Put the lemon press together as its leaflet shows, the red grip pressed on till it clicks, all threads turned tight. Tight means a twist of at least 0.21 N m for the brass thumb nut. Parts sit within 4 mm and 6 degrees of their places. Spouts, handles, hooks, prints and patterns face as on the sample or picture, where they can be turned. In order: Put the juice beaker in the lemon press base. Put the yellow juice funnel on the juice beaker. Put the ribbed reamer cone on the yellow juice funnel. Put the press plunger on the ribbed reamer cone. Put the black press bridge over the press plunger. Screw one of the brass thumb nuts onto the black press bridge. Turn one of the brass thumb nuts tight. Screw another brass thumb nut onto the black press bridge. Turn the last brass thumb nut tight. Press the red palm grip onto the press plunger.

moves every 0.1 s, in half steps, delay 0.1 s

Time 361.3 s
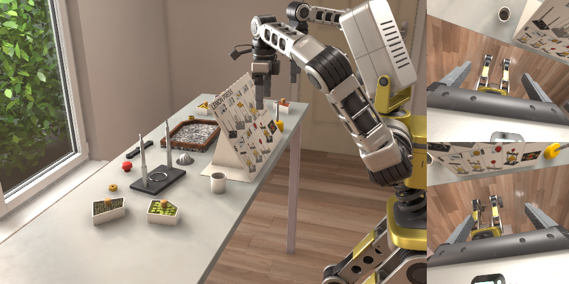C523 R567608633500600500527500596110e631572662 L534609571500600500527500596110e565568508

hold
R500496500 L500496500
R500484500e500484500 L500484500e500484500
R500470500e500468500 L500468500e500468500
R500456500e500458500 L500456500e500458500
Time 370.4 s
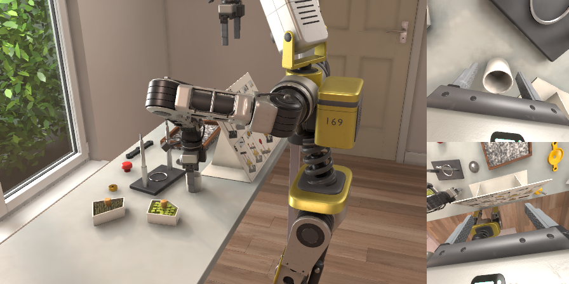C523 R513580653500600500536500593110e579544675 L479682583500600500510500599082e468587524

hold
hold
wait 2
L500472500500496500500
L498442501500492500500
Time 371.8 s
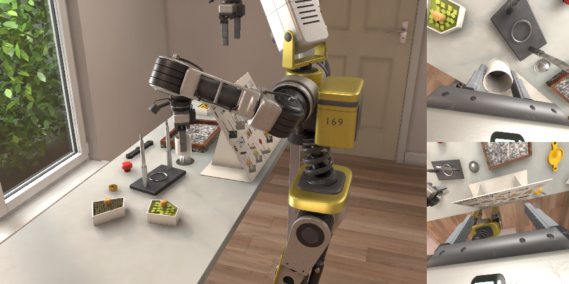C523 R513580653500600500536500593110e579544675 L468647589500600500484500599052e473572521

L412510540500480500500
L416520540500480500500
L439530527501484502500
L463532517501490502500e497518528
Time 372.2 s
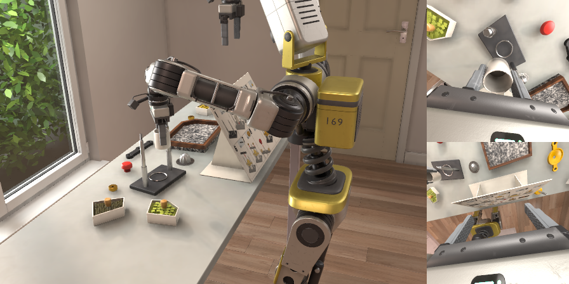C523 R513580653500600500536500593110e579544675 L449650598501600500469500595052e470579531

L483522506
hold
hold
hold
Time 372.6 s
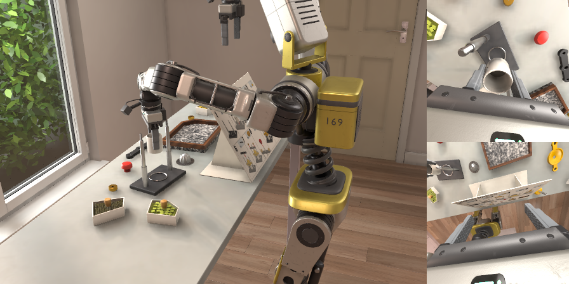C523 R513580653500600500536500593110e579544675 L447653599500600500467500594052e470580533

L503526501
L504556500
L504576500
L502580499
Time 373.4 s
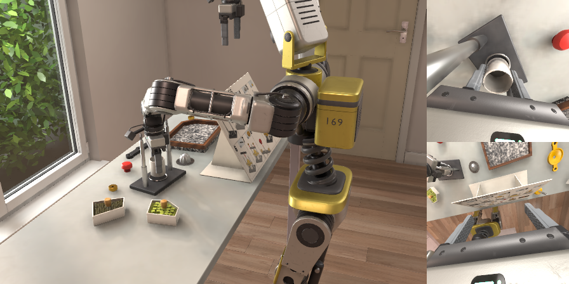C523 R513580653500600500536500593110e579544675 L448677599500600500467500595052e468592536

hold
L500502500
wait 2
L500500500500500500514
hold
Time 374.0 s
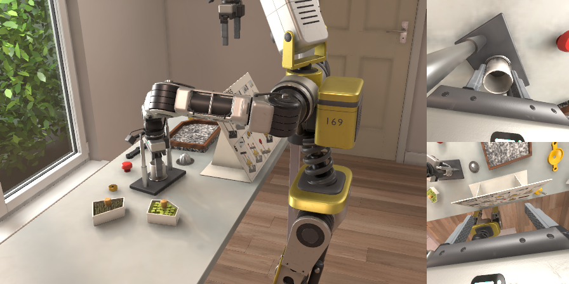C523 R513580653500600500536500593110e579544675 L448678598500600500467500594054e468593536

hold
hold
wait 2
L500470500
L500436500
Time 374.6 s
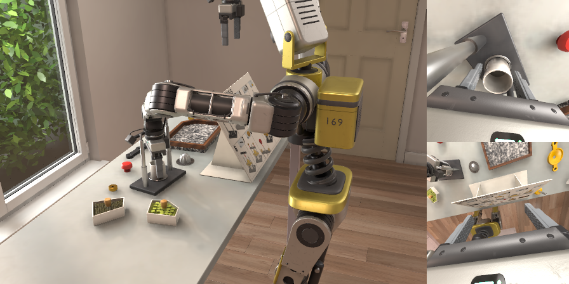C523 R513580653500600500536500593110e579544675 L448676598500600500467500594066e468592535

L502408496e508444483
L504398488
L509396473
L515404457
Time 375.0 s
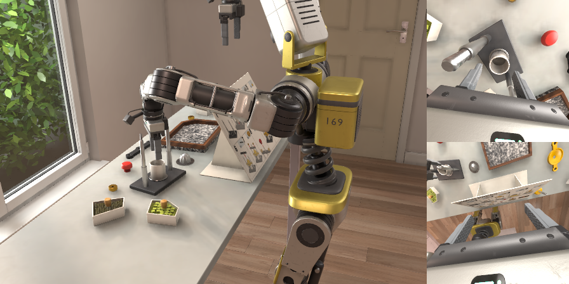C523 R513580653500600500536500593110e579544675 L449655596500600501467499595066e470580529

L520414439
L524422427
L528436415e526462412
L530446409e531470408
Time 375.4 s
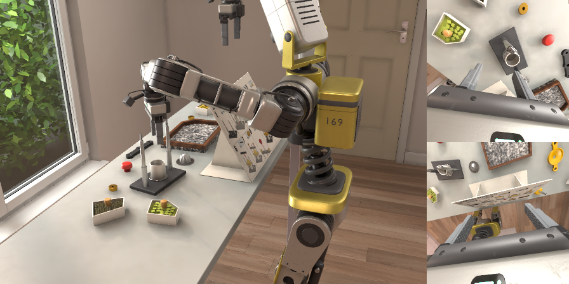C523 R513580653500600500536500593110e579544675 L454638581500600501467499594066e474571512

L532454406
L534458404
L534460402
L533460400
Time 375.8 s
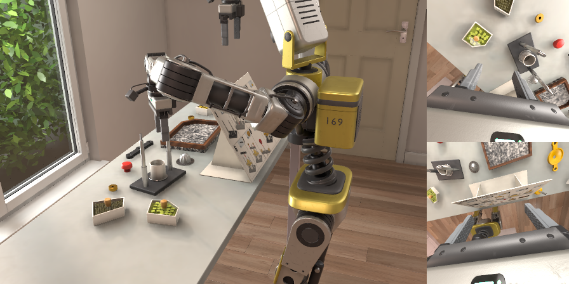C523 R513580653500600500536500593110e579544675 L461629560500600501467499594066e483569491

L531462401
L532464406e553522420
L527470423
L520478442
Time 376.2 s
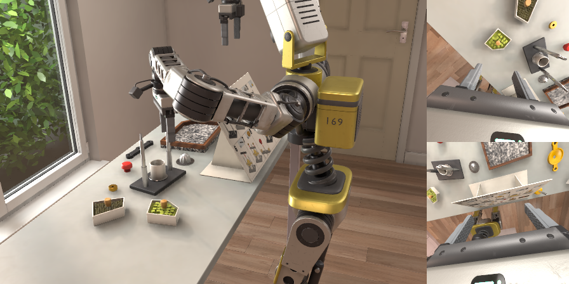C523 R513580653500600500536500593110e579544675 L467621541500600501467499595066e493574474

L510488467
hold
hold
hold
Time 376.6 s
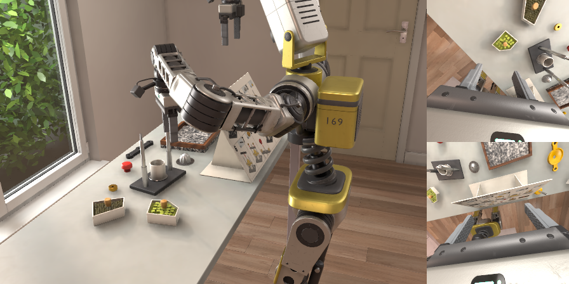C523 R513580653500600500536500593110e579544675 L469619537500600501467499595066e496576471

hold
R498500501
R493500504498500504500
R490502507498502508500
R485502510498502511500
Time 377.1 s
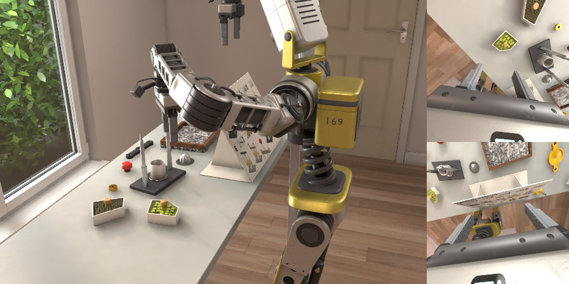C523 R512580654498600499537502593110e580545676 L469620537500600500467500594066e495576471

R480502510496502512500e508502502
R476502515495504515500e511502502
R471500518498504518500e513506506
R469500522497504521500e514508510 L500500500
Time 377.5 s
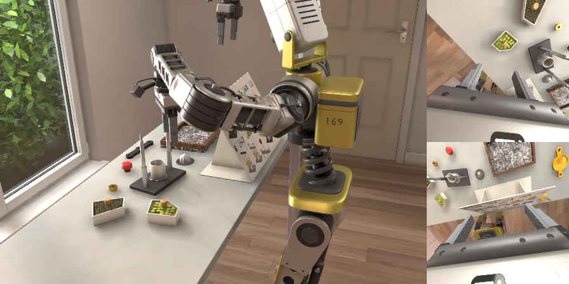C523 R508580656488599497538508592110e582545677 L469620537500600500467500594066e495576471

R465498527496504524500e516510511
R461496532497506528500e519512511
R458494534496506531500e519514511
R457490540497506533500e520514513
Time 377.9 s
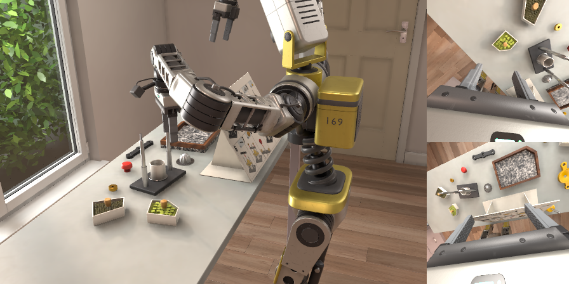C523 R500580662470595495539517590110e585548679 L469620537500600500467500594066e495576471

R456488545497506535500e521516515
R454484551498506537500e524518515
R455482555499506539500e523520514
R455476560501506542500e524522515
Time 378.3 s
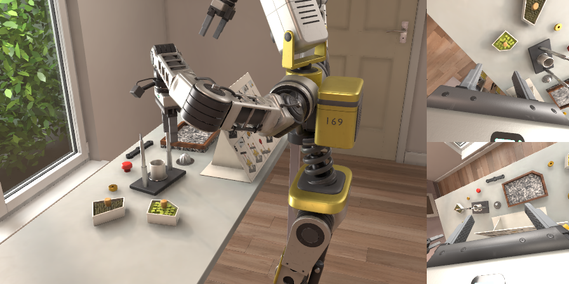C523 R490577673446584495537529588110e590552683 L469620537500600500467500594066e495576471

R459474565504506543500e525524517
R464470569505508544500e525524517
R467468571506508546500e527528516
R471464573507506548500e525530517
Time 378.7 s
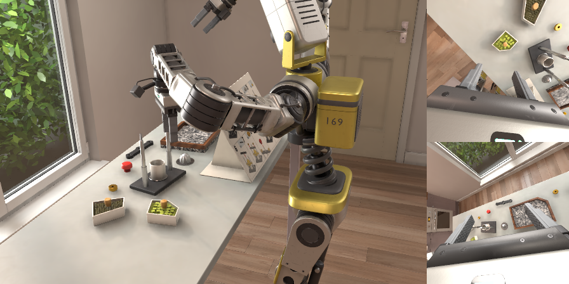C523 R482571687422563500531538587110e595557686 L469620537500600500467500594066e495576471

R477462575510508548500e525532517
R485462576511508550500e525534517
R493462574513508549500e523538516
R499460572514508551500e521540517
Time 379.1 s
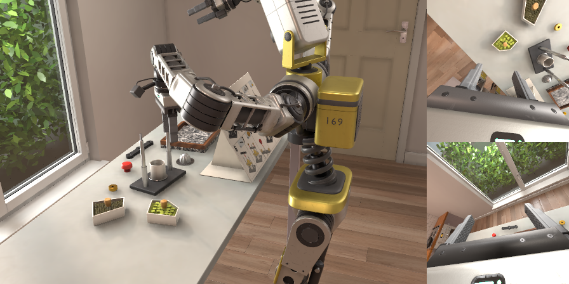C523 R478563703405531508521541589110e600564690 L469620537500600500467500594066e495576471

R507460567515508550500e520540516
R515464564516510551500
R525464560519510552500
R536466555524510551500
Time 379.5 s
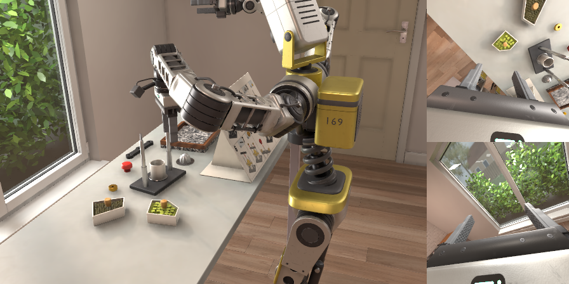C523 R480556717401493516512536592110e604574694 L469620537500600500467500594066e495576471

R550464556534514552500e518544510
R565462553546520549500e520542506
R571464544555522538500e519540504
R564474533558524527500e515542505
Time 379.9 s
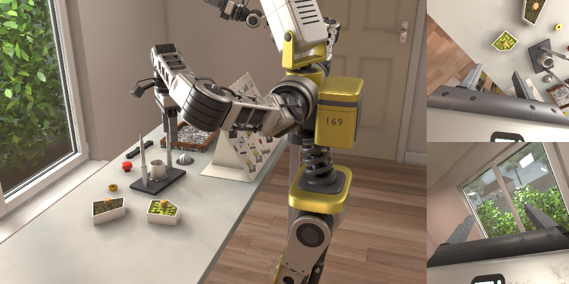C523 R492548728413455518514513598110e608584695 L469620537500600500467500594066e495576471

R551486517560522519500e510542505
R539498501559518514500e504544507
R527506487558514512500e498544508
R517518475559512510500e492540510
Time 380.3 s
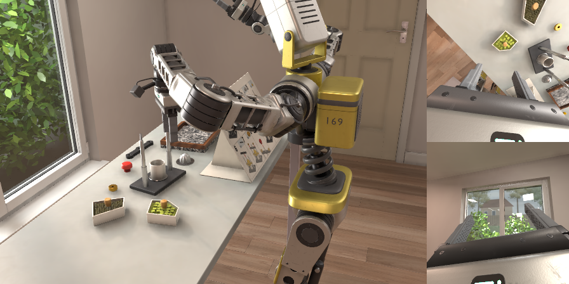C523 R502546730422438506529473592110e609593697 L469620537500600500467500594066e495576471

R505526463559508507500e488534510
R494536454562504503500e483528511
R486544445563500502500e478524510
R480552439562496500500
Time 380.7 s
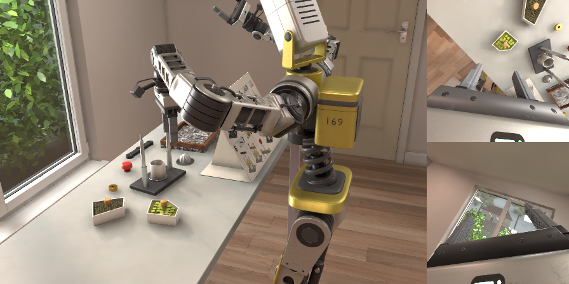C523 R503552722424437481535437570110e606599698 L469620537500600500467500594066e495576471

R475560435563494498500
R471566433563490495500e468512509 Le501500502
R472572435562488493500e468506509
R470582429570484490500e463498509 Le500500500
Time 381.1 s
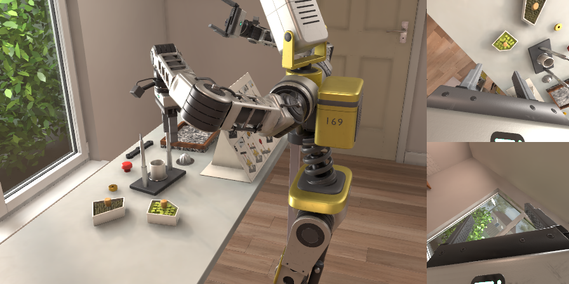C523 R498564710425452454531413539110e600602700 L468620537500600500467500594066e495576471

R471588437569484489500e466496510
R478584452563484488500e468490506 Le500500500
R485588462561484484500e469488503
R492584472560484483500e472482504 Le502500499
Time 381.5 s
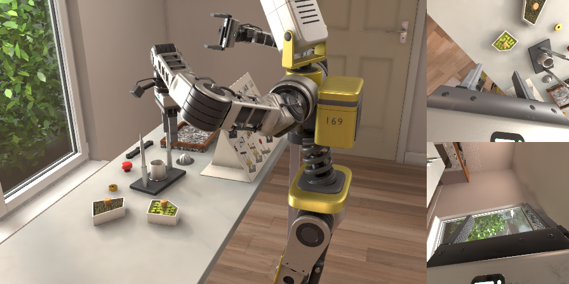C523 R492582697430489429521402495110e592601702 L469620537500600500467500594066e495576471

R497584485559484481500e472476501
R503578498558484479500e471474502
R509572511557484478500e474476500
R517566522556486476500e480476499
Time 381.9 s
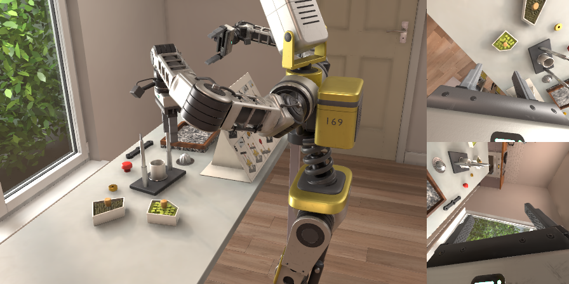C523 R492600694440530426511411455110e587596702 L469620537500600500467500594066e496576471

R523558533553488475500e486472497
R527548542550492475500e486468497
R531538549548494474500e486466497
R536528555545494473500e490470495
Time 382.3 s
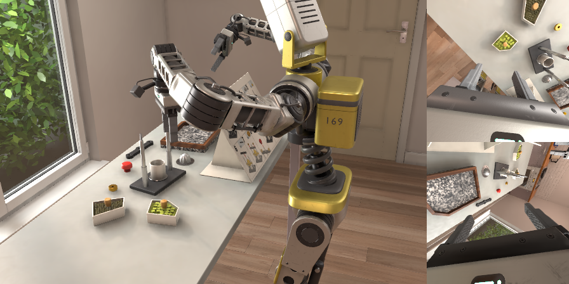C523 R497611702455566440501433425110e584589701 L469620537500600500467500594066e496576471

R540518558540496474500e491468494
R542510558539498475500e496470493
R544502557536500474500e497472492
R545496554533502477500e498474494
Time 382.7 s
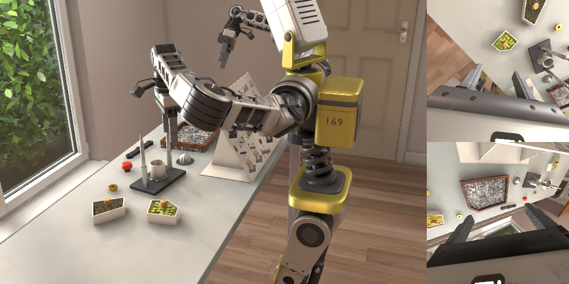C523 R506615714471588463493459409110e583583700 L469620537500600500467500594066e496576471

R545492552528504477500e500474493
R543488548526504478500
R541484545523504480500
R539484539521504484500
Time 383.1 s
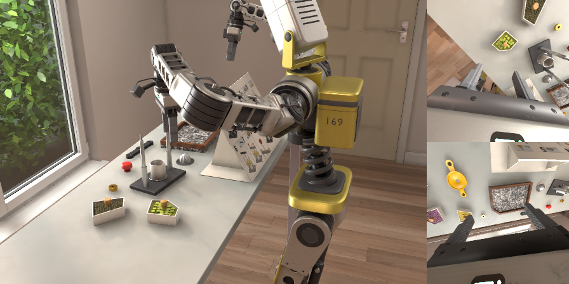C523 R516613725486597482485480403110e583579699 L469620537500600500467500594066e496576471

R536484534519506485500e506482494
R533484529515506486500e503480493
R527484523511504488500e500482493
R522488519511502491500
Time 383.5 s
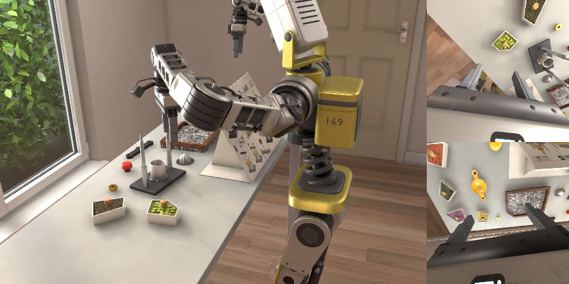C523 R523609732496600495480494402110e584575698 L469619537500600500467500594066e496576471

R518490512507502493500
R512494507504502495500
R505498504
hold
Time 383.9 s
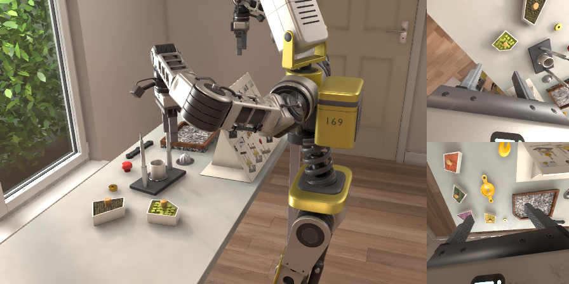C523 R526607735500600500479500402110e584574697 L469620537500600500467500594066e496576471

hold
hold
R502528506500500500496
R501558513e510538512
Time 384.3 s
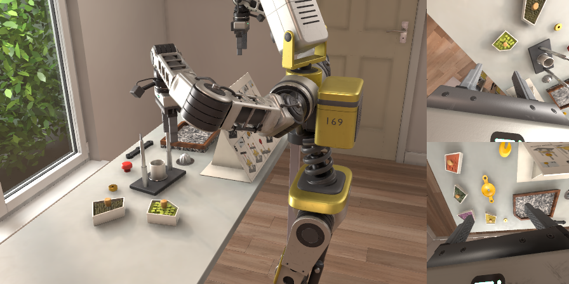C523 R526609735500600500479500402110e584575698 L469620537500600500467500594066e496576471

R503584519e513552516
R502596522e513550513
R504602521501500502500e515550512
R504602521e513544508
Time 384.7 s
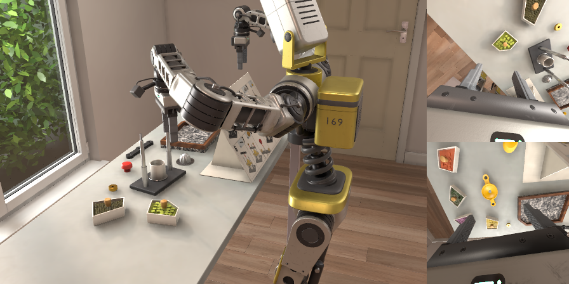C523 R527629739500600500479500402106e587586701 L469620537500600500467500594066e496576471

R502602522e504538507
R502600522e494530506
R504600524e493530504
R502600522e488524503
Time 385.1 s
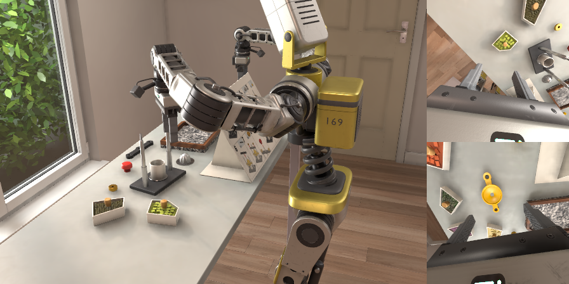C523 R528650744500600500479500402106e586593702 L469620537500600500467500594066e496576471

R504602521e483526504
R502596522e476530504
R502578518
R501556513
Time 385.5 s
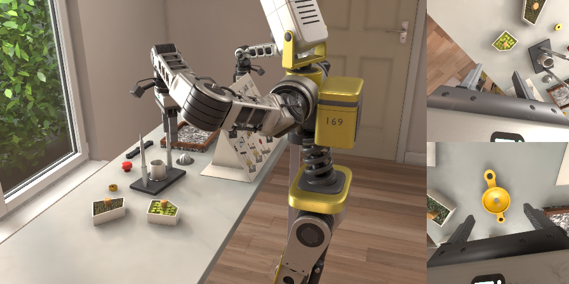C523 R528670749500600500478500402106e581599702 L468620537500600500467500594066e496576471

R502530506503500501500
hold
hold
hold
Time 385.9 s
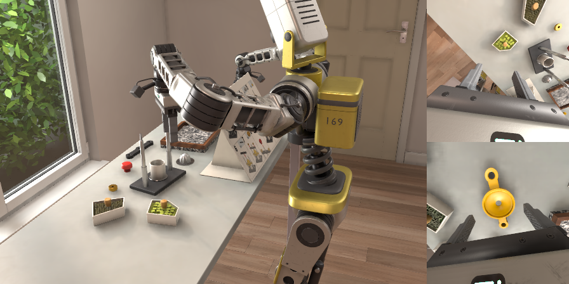C523 R529674749500600501478501402106e580600702 L469620537500600500467500594066e496576471

R502528499
R504554495497500499500
R504558495
R502546499500500500500
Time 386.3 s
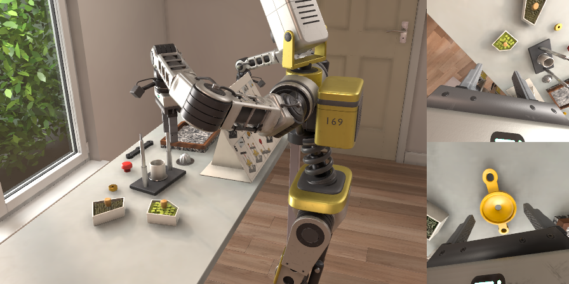C523 R529684749500600500478500402106e578603702 L469620537500600500467500594066e496576471

R500526500
hold
hold
R500500500500500500464
